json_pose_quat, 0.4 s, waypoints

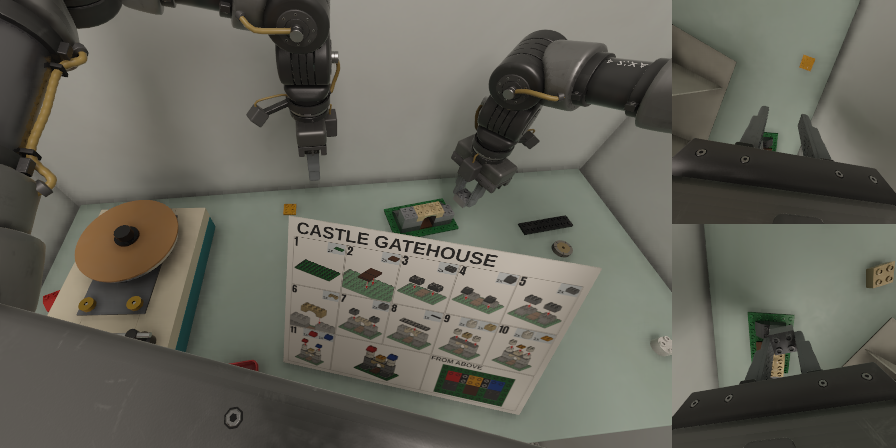R 611 -160 107, 0 0 -100, -73 -68 0, 30. L 539 160 194, 0 0 -100, 94 33 0, 42. Base. Camera 121 16 626, 56 13 -82, 23 -97 0
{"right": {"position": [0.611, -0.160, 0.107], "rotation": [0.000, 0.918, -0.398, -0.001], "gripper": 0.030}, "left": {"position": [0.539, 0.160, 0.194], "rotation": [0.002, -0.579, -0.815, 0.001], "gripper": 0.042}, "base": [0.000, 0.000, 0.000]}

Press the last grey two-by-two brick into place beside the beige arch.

{"right": {"position": [0.610, -0.136, 0.097], "rotation": [0.001, 0.850, -0.527, -0.001], "gripper": 0.000}, "left": {"position": [0.539, 0.160, 0.195]}}
